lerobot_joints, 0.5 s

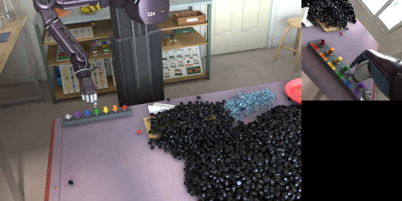R joints 59 104 -122 122 -22 -26 111, 242 -411 66, 0 0 -100, 99 -15 0, 10, tips 13 24 105, 12 56 106, 5 37 63, -8 34 55, -17 33 50. Torso joints 663. Base. Camera 1402 -781 733, -76 42 -49, 52 85 -7
{"j1.pos": 58.8, "j2.pos": 103.9, "j3.pos": -121.8, "j4.pos": 121.9, "j5.pos": -22.1, "j6.pos": -26.0, "j7.pos": 110.6, "grip.pos": 12, "thumb_x.pos": 12.7, "thumb_y.pos": 24.1, "thumb_z.pos": 104.9, "index_x.pos": 12.3, "index_y.pos": 56.1, "index_z.pos": 105.7, "middle_x.pos": 5.3, "middle_y.pos": 37.0, "middle_z.pos": 62.6, "ring_x.pos": -7.9, "ring_y.pos": 33.7, "ring_z.pos": 55.3, "little_x.pos": -17.4, "little_y.pos": 32.7, "little_z.pos": 50.2, "t1.pos": 663.2, "forward.pos": 0.0, "left.pos": 0.0, "turn_left.pos": 0.0}

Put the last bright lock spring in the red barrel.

{"j1.pos": 58.2, "j2.pos": 104.3, "j3.pos": -120.9, "j4.pos": 122.4, "j5.pos": -21.1, "j6.pos": -25.9, "j7.pos": 109.6, "grip.pos": 12, "thumb_x.pos": 12.8, "thumb_y.pos": 24.2, "thumb_z.pos": 104.9, "index_x.pos": 12.3, "index_y.pos": 54.7, "index_z.pos": 105.8, "middle_x.pos": 5.2, "middle_y.pos": 37.0, "middle_z.pos": 61.9, "ring_x.pos": -7.9, "ring_y.pos": 33.7, "ring_z.pos": 55.3, "little_x.pos": -17.2, "little_y.pos": 32.7, "little_z.pos": 50.4, "t1.pos": 663.5, "forward.pos": 0.2, "left.pos": 0.0, "turn_left.pos": 0.0}
